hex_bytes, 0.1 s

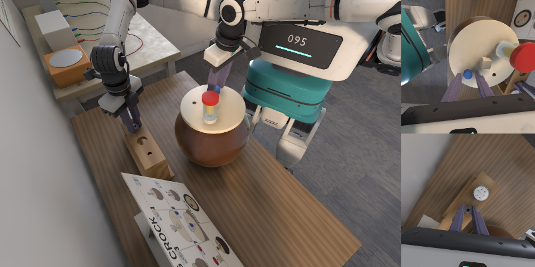R -228 565 461, 0 100 0, 46 0 89, 22. L 43 470 542, -13 98 12, -67 0 -75, 41. Base. Camera 1441, -1 80 60, 100 1 0

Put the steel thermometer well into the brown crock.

800800800800800800FFF800800800800800800AE3800800800
